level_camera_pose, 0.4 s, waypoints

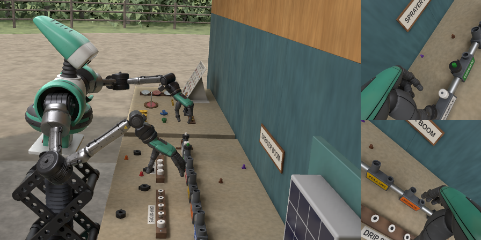R -29 604 1411, 0 100 0, 100 0 6, 96, tips 15 -12 123, 21 106 124, 4 106 125, -13 107 122, -28 104 102. L 44 596 2040, 1 100 0, -90 1 44, 22, tips 15 -21 124, 15 -73 125, 6 -44 74, -10 -40 66, -21 -39 59. Base. Camera 1632, 1 28 96, 100 -4 0
R493651603500600500600500506096t500500500i500500500m500500500r500500500l500500500 L511649760501600500410501544022t500500500i500500500m500500500r500500500l500500500 B500500500

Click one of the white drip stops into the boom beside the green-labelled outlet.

L484671746501600500402501520023t500499500i500499500m500500501r500499500l500500501
